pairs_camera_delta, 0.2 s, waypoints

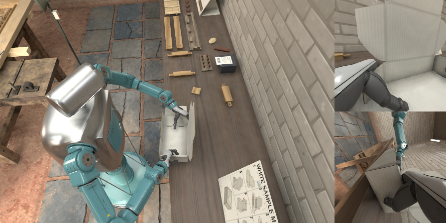R 49 270 1233, 62 29 73, 6 -94 32, 4, tips 14 37 123, 22 54 126, 5 58 124. L 99 98 1367, 5 99 16, -98 2 19, 86, tips 21 4 124, 21 -97 125, 4 -97 125. Base. Camera 2058, -6 -55 -83

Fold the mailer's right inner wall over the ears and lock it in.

R: position x=+2 y=+1 z=+0 rotation rx=-2.2 ry=+0.1 rz=+0.1 grip=-4 thumb thumb_x=+8 thumb_y=+24 thumb_z=-10 index index_x=-3 index_y=-24 index_z=-12 middle middle_x=+0 middle_y=-9 middle_z=-4 | L: position x=+0 y=+10 z=+15 rotation rx=+1.7 ry=+2.1 rz=-1.2 grip=-15 thumb thumb_x=-30 thumb_y=-11 thumb_z=-4 index index_x=+1 index_y=+0 index_z=-1 middle middle_x=+0 middle_y=+0 middle_z=+0 | base forward=+0 left=+0 turn_left=+0.0
